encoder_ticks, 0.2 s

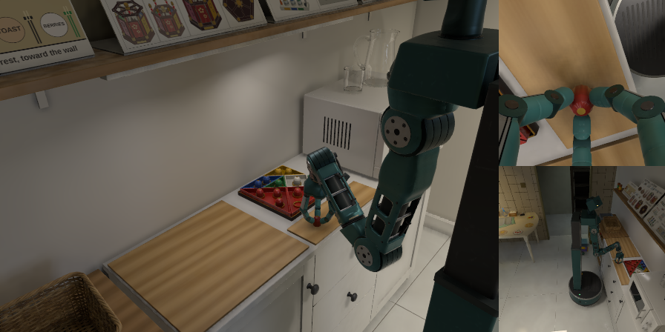R joints 6 2 129 -24 -98 -151, 396 -78 837, 0 0 -100, -70 72 0, 20, tips 0 -18 152, 15 9 153, -17 10 152. Torso joints 626. Base. Camera -306 685 1568, 71 -52 -47, -60 -80 -4
2115,2075,3518,1769,932,330,20,0,-18,152,15,9,153,-17,10,152,626,0,0,2048

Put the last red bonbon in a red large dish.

2115,2078,3520,1769,927,328,5,0,-10,149,4,2,147,-6,3,147,626,0,0,2048
